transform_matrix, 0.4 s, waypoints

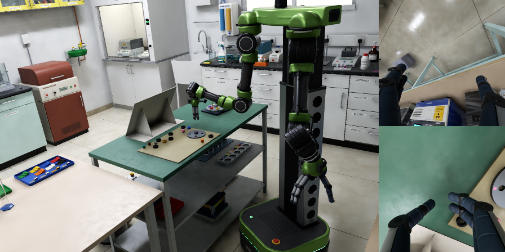R 304 -570 67, -1 -1 -100, 45 89 -1, 24, tips 0 -21 145, 12 20 147, -12 20 146. L 372 635 126, 25 28 -93, -95 23 -19, 126, tips 0 75 145, 12 -74 147, -12 -74 147. Base. Camera 1110 1389 848, -33 -87 -37, -92 39 -9
right matrix: -0.895 0.446 -0.009 0.304 0.446 0.895 -0.011 -0.570 0.003 -0.014 -1.000 0.067; gripper: 0.024; thumb: 0.000 -0.021 0.145; index: 0.012 0.020 0.147; middle: -0.012 0.020 0.146
left matrix: -0.165 -0.954 0.252 0.372 -0.932 0.234 0.277 0.635 -0.323 -0.189 -0.927 0.126; gripper: 0.126; thumb: 0.000 0.075 0.145; index: 0.012 -0.074 0.147; middle: -0.012 -0.074 0.147
base: 0.000 0.000 0.000

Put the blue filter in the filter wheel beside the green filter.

right matrix: -0.903 0.431 0.000 0.381 0.431 0.903 -0.005 -0.529 -0.002 -0.005 -1.000 0.052
left matrix: -0.165 -0.953 0.253 0.372 -0.932 0.234 0.276 0.634 -0.322 -0.190 -0.927 0.126
